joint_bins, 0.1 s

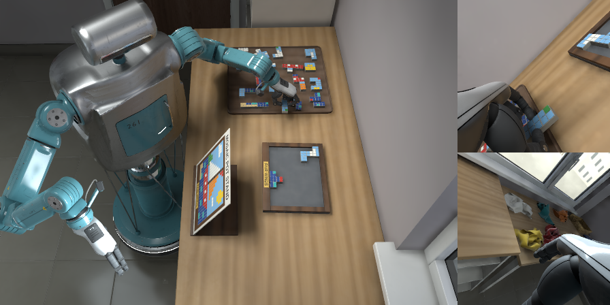R joints 48 56 -13 125 56 -102 36, 474 -329 230, 0 0 -100, 100 0 0, 96, tips 15 -12 123, 21 106 124, 4 106 125. L joints -25 35 40 133 24 -87 44, 304 517 54, 0 0 -100, -67 -74 0, 9, tips 18 -30 106, 18 -63 108, 6 -45 63. Torso joints 289. Base. Camera 1015 -354 1299, -45 36 -82, 65 76 -2

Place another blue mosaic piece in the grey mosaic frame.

127 128 128 128 128 128 128 255 128 128 128 128 128 128 128 128 128 146 138 109 118 128 128 130 0 128 128 128 128 128 128 128 128 128 128 128 128 128
